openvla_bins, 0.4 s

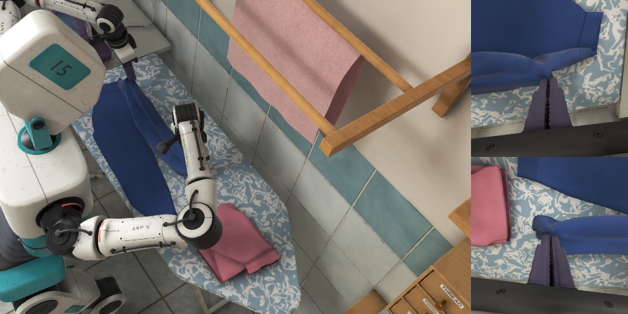R -124 31 1484, -1 51 86, -53 -73 43, 2. L -341 -264 1657, 5 49 87, -53 -72 44, 3. Base. Camera 1361, 14 -58 -80

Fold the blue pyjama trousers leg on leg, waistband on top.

122 132 125 147 149 110 0 121 130 124 142 149 119 0 128 128 128
